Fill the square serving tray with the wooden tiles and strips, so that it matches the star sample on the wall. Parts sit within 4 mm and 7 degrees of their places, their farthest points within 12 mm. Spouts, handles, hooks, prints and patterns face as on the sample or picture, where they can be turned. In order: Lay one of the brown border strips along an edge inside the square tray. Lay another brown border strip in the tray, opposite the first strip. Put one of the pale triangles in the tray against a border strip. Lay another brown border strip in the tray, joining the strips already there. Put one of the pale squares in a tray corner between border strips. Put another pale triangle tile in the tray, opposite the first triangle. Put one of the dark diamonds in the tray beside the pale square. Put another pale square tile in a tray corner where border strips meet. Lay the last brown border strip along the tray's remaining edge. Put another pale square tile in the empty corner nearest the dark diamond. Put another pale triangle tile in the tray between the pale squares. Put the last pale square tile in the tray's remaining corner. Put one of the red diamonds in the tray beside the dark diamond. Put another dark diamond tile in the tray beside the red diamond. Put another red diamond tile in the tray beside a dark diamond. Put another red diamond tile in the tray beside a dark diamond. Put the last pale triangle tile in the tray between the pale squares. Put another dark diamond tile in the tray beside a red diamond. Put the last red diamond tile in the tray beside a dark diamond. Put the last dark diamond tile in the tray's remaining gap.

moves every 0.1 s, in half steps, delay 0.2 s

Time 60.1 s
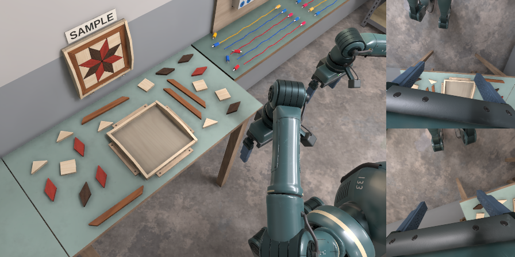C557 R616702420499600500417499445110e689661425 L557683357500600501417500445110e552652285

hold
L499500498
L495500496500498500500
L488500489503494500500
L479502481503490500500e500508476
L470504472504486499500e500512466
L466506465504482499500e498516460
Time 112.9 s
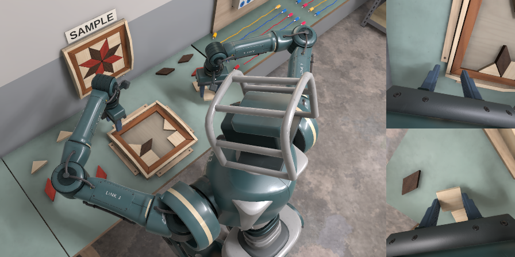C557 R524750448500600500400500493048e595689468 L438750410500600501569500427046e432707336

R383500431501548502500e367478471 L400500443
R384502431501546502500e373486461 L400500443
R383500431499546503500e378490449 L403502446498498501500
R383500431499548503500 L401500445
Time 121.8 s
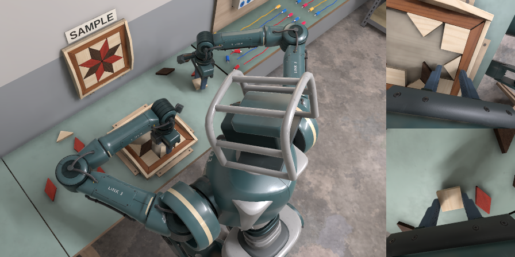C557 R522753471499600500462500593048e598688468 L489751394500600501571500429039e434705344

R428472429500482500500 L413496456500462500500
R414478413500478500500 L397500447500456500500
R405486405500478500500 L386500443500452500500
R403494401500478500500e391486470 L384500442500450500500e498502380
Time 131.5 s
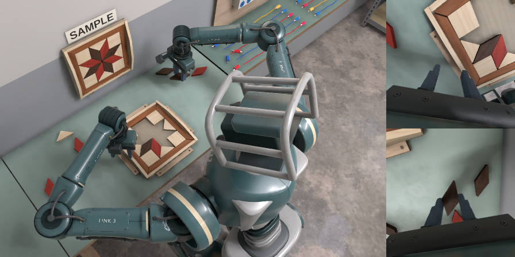C557 R502749466501600506444495583033e576685465 L448750380501600501600499497047e430706310

R478502377500538500500 L403500455501498502500
R476500378498538501500 L402500453501498502500
R476500378497538499500e439474463 L404500452
R476500378499538498500 L404500452
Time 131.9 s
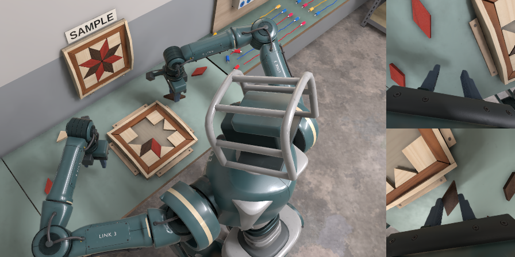C557 R498750443502600506465495593033e567680461 L430750371501600501600499498047e432708297

R477500379500538500500 L405500454
R480500389500534500500 L411500457500498500500
R484502405500530500500 L424502464
R485508425500524500500 L441508472
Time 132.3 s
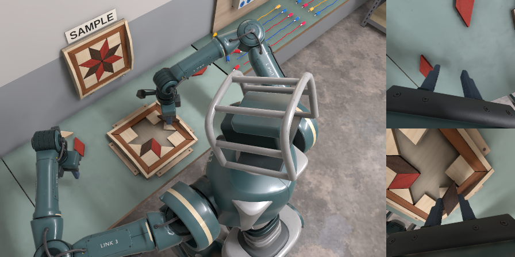C557 R493750418504600505490495599033e553675451 L411750361501600501600499499047e433709291

R488516441500518500500 L455516478
R494520461499512498500 L470522486
R495520478 L482520491
R498512492498504501500 L492512497
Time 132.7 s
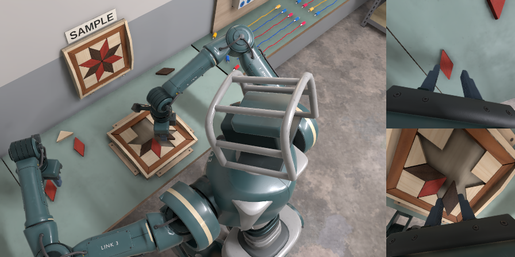C557 R490753405506600505504495600033e545675444 L401753356501600501600499499047e434709290

hold
hold
R500500500
R500502500 L500502500
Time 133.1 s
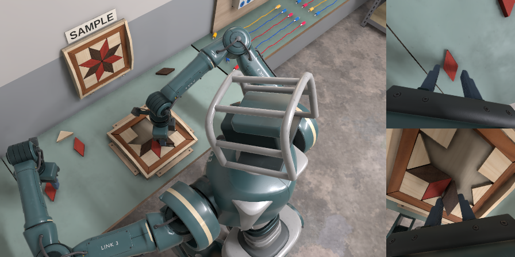C557 R490754404505600504506496600033e544676444 L400754356500600501600500499047e434710290

R498506501504498500500 L500512500
R498510501506498499500 L502522499
R497512499 L501524497
R500512500 L500522500e500498496
R500510500 L500516500
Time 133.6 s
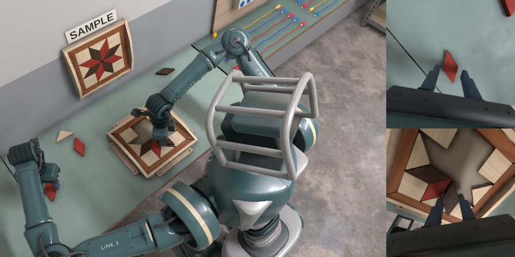C557 R490756404506600507505493600033e543676443 L400758356500600501600500499047e434711289

R502506499 L500510500
R503504496 L500506500
R503502496
hold
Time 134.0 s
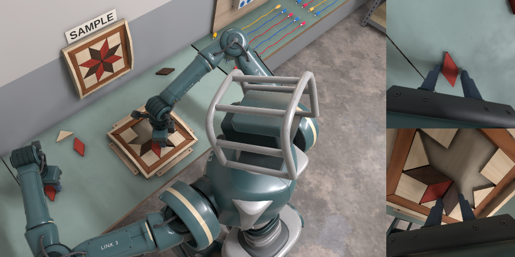C557 R490757404506600507505493600033e542676443 L400760356500600501600500499047e434710289

hold
hold
R500500500500500500510 L500500500500500500480
R500500500500500500506
hold
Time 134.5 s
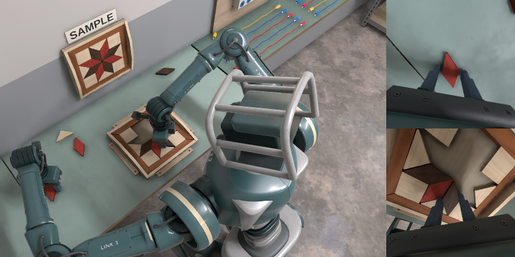C557 R490758404506600507505493600037e542676443 L400760356500600501600500499045e434710289

hold
hold
hold
R500492500 L500492500500500500492
R500478500 L500478500
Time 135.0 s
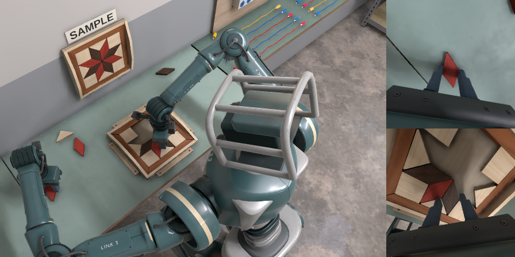C557 R490758404506600507505493600039e542676443 L400760356500600501600500499034e434710289

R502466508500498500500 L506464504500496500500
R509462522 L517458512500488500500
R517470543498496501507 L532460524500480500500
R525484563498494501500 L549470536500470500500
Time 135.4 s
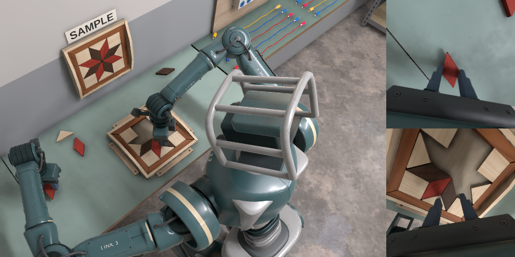C557 R491752406506600507504493600039e545674444 L401754357500600501600500503034e434709290

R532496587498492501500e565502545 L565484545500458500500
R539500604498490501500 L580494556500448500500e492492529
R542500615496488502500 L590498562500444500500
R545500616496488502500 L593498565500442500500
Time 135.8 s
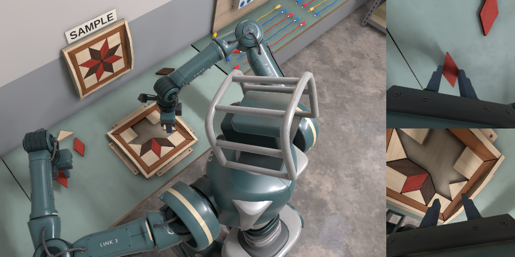C557 R497750422504600506498494600046e558674453 L414750366500600501595500531026e432708294

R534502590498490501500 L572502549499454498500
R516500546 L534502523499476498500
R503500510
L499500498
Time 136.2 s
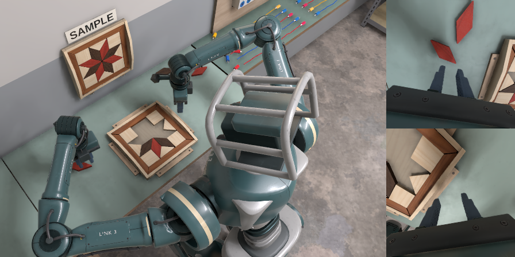C557 R505750440503600504491496600046e572678461 L428750376500600500581500558026e431707302

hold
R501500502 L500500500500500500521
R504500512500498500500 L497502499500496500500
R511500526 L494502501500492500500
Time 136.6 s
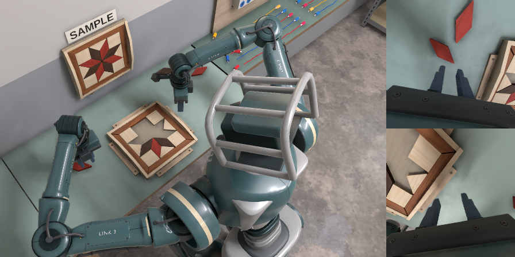C557 R505750441503600504491496600046e572678461 L428750376500600500581500558026e431707302

R518502549498496501500 L490504503500484500500
R527500571498494501500 L488506504500478500500
R535500592496490502500 L484508504500470500500
R541500607496488502500 L482510505500466500500
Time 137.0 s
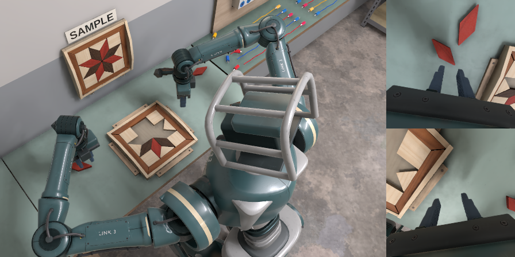C557 R508750450502600503488497599046e578680464 L427751376500600500575500566037e431707302

R543500617498488501500 L479510504500462500500
R544500619498490501500e549518509 L478510505500462500500
R543500608498490501500 L479508504501466502500
R536500594499490503500 L484508504501470502500
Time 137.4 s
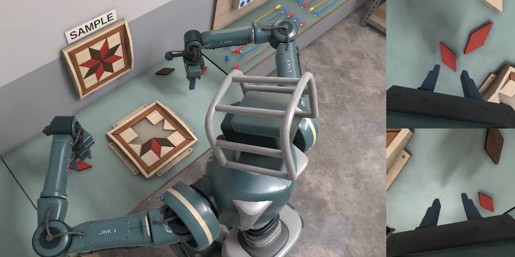C557 R517750473501600501481499598046e590685467 L422753377501600500555499584047e430708303

R529508575499492503500 L487508502500476500500
R523516560500494500500 L490506503500480500500
R515522539500496500500 L492504502500486500500
R508520525 L496502502500492500500
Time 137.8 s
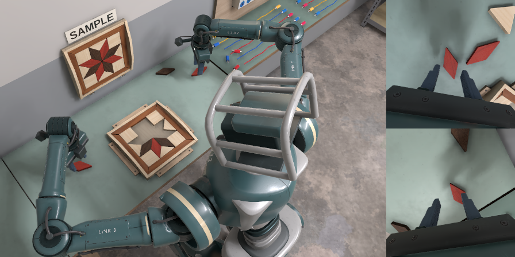C557 R524751490500600500475500597046e595689468 L419754377500600501539499592047e430709304

R504514512 L498500501
hold
hold
hold
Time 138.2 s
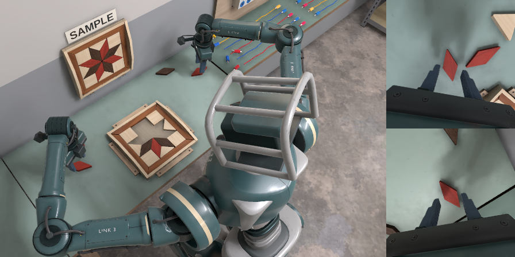C557 R525754493499600500474500597046e595691468 L419754378500600501535499594047e430709304

hold
hold
L499500498
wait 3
L500512500
L499524498
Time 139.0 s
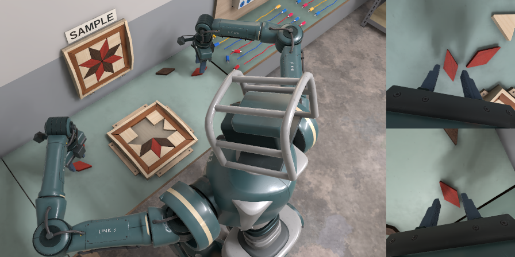C557 R525754493499600500474500597046e595691468 L419754377500600501535499594047e430709304

L499526498
L500522500
L500516500
L500510500
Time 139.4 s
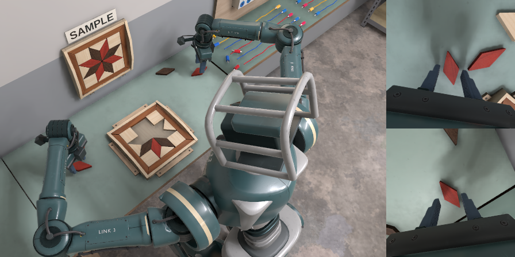C557 R525754493499600500474500597046e595691468 L419759377500600500535500594047e430710303

L500504500
hold
hold
L500500500500500500480
hold
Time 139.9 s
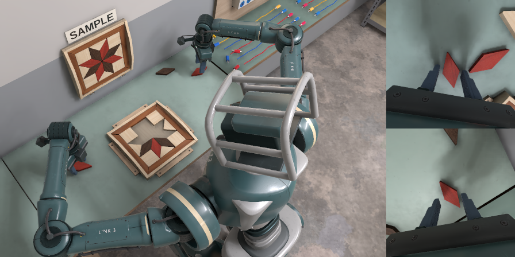C557 R525754493499600500474500597046e595691468 L419760377500600501535499594047e430711303

hold
hold
L500498500
L500486500500500500492
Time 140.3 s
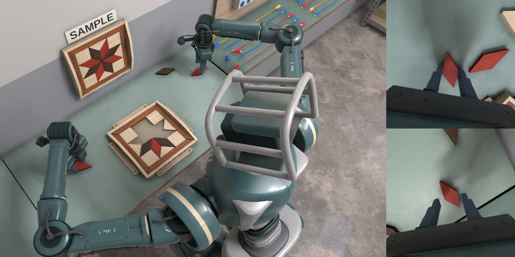C557 R525754493499600500474500597046e595691468 L419760377500600501535499594034e430711303

L503470501
L513460509500498500500
L529458517500494500500
L550466528500490500500
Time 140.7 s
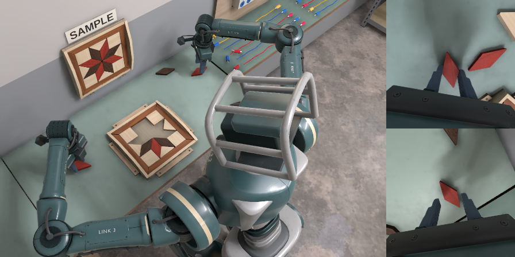C557 R525754493499600500474500597046e595691468 L420755378500600501535499594034e430709304

L573476537500488500500e497484533
L591490548500484500500e497484551
L607496556499480498500
L613500560499480498500
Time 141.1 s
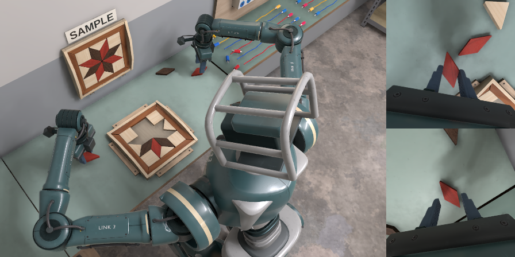C557 R525754493499600500474500597046e595691468 L431750384500600501528499596034e429706311

L610500559500480500500
L601500554500482500500
L589502547502484499500
L570508536502486499500
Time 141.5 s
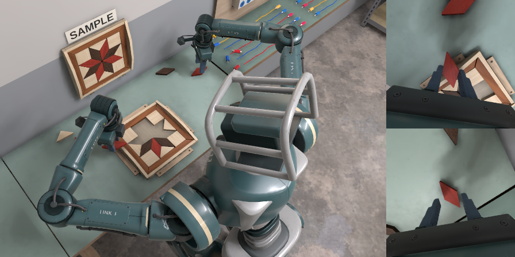C557 R525754493499600500474500597046e595691468 L456750398500600500513500599034e430705328

L554514527500490500500
L534518519499494498500
L521520512
L509514504502498499500
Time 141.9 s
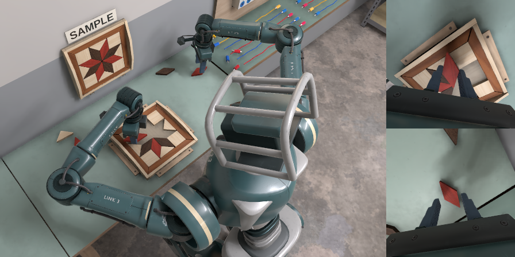C557 R525754493499600500474500597046e595691468 L467752403500600500506500600034e433706339

hold
hold
R500512500 L498506501
R500522500 L498512501
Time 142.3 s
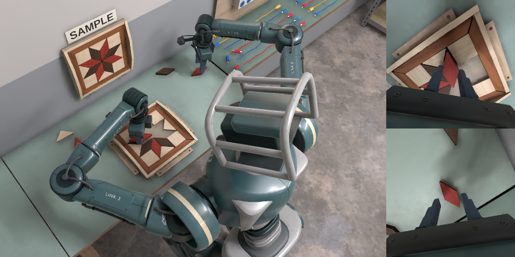C557 R525754493499600500474500597046e595691468 L469754404500600501504499600034e433707339

R500526500 L500514500
R500522500 L500512500
R500516500 L499512498
R500510500 L497510499
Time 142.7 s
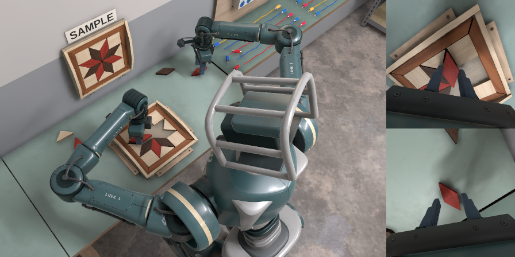C557 R525759493499600500474500597046e595693469 L469757405500600501504499600034e433708339

L496506497
R500502500 L495504498
L496502497
hold
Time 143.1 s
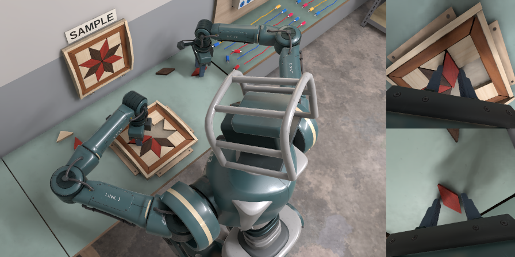C557 R525760493499600500474500597046e595693469 L468758404500600501504499600034e432709338

hold
hold
R500500500500498500480 L500500500500498500510
L500500500500500500506
R500500500500500500500 L500500500500500500500
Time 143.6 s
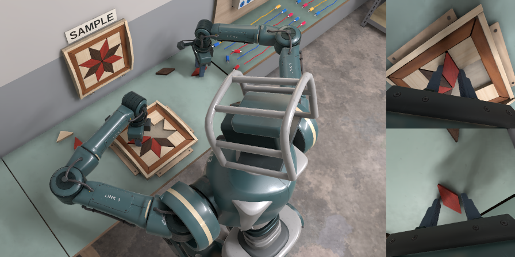C557 R525760493499600500474500597046e595693469 L468758404500600501504499600034e432709338

hold
hold
hold
R500492500500500500492 L500492500
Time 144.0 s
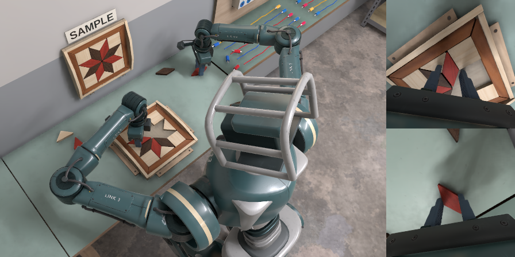C557 R525760493499600500474500596033e595693469 L468758404500600501504499600040e432709338

R500478500e501486497 L500478500
R496464493e500478496 L494464501500498500500
R491458478500502500500 L481458503500494500500
R482462455500506500500 L462466504500488500504
R471470434500508500500 L441484503500484500500
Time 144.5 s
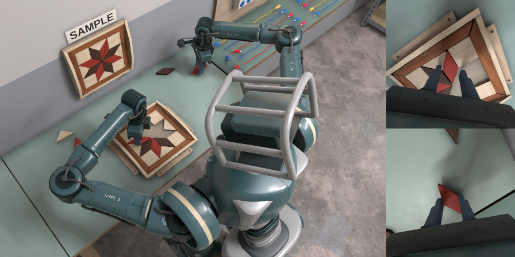C557 R524754491499600500474500597033e595690468 L467752404500600501502499600040e432705338

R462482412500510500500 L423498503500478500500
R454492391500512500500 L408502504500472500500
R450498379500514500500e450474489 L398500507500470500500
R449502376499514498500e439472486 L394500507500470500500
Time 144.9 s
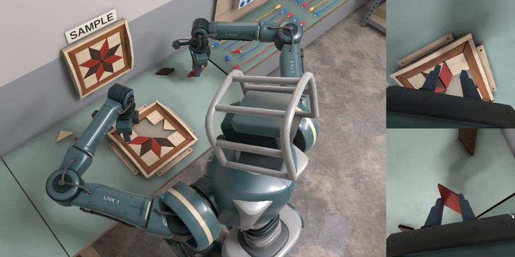C557 R517750474499600501481499598033e591686467 L452750405501600501487499599044e431705333

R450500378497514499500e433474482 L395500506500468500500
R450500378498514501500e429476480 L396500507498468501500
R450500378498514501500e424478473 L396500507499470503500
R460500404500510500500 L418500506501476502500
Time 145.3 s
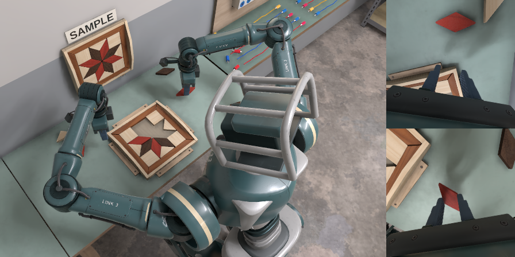C557 R507750451500600500490500599025e577680464 L432750406501600501467500595044e431705332

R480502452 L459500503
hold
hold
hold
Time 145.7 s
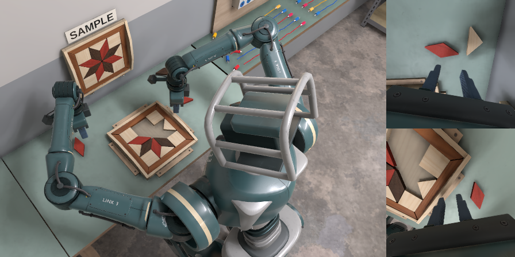C557 R501750435500600501496499600025e569678460 L419750407501600501455500589044e431705333

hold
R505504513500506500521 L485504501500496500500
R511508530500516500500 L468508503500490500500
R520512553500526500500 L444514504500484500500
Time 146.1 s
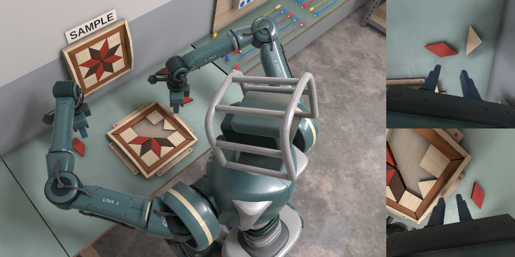C557 R501750436500600501497499600031e569678460 L418750407500600501454499589044e431705333

R524516566500534500500 L428518505500478500500
R523516564500532500500 L430516504500480500500
R519512551500526500500 L444514504500484500500
R513508534500518500500 L463508503501488502500
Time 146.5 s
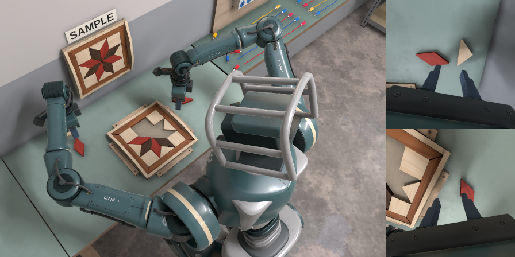C557 R505753447500600500516500599046e576681463 L407753407501600501444500583044e432706338

R506504521500510500500 L479506502
R503502510500504500500 L489502501
L496500500500498500500
hold
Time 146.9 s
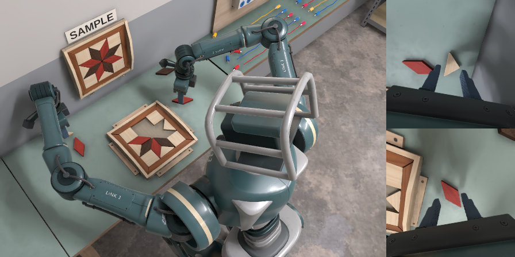C557 R507754453500600500526500596046e579682464 L400755408500600501439500579044e433707341

hold
hold
hold
R500510500
R500522500
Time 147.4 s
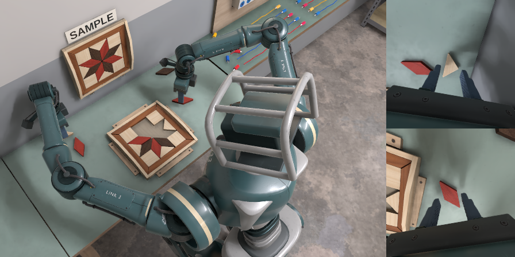C557 R507754454500600500527500596046e579682464 L400754408501600501438500578044e433707341

R500526500
R500522500501500502500
R500514500
R500510500
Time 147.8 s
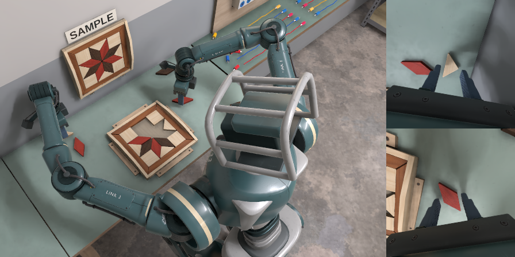C557 R507759454499600501527500596046e579684465 L400754408501600501438500578044e433707341

hold
hold
hold
R500500500500500500480
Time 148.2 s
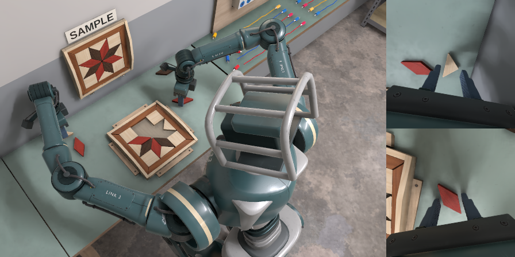C557 R507760454499600500527500596046e578684465 L400754408501600501438500578044e433707341

hold
hold
hold
R500498500
R500486500500500500492
